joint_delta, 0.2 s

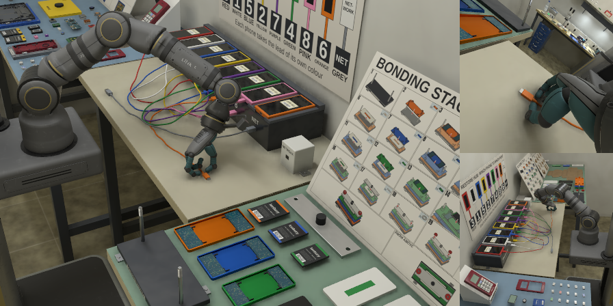R joints 18 47 -28 77 -10 80 146, 358 -343 -3, 6 -21 -98, -100 -1 -5, 6, tips 15 26 90, 15 52 90, 5 36 62. Torso joints 473. Base. Camera -144 -1395 802, 41 74 -54, 88 -47 2

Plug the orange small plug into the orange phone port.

R500502501498501500500495t500503501i500497502m500500500
